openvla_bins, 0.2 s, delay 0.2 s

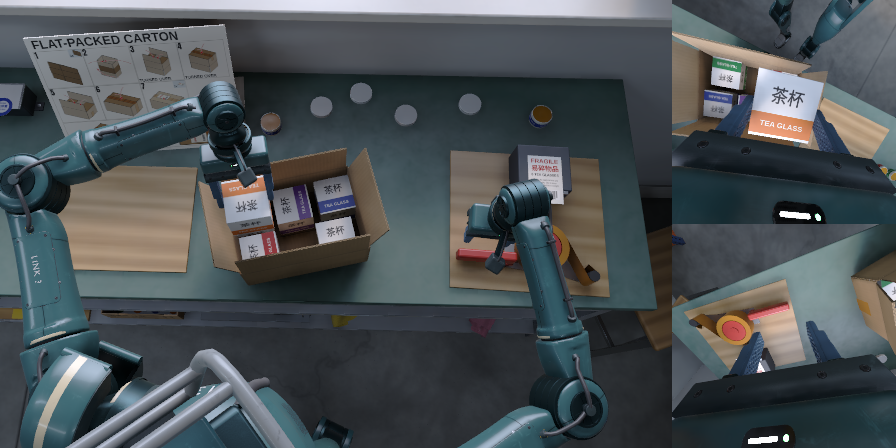R 281 27 1048, -1 29 96, -99 -12 3, 60. L -164 -50 1020, 4 61 79, -98 17 -8, 79. Base. Camera 1265, 0 -30 -95

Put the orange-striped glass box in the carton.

128 128 128 128 128 128 140 147 133 144 128 127 126 176 128 128 128
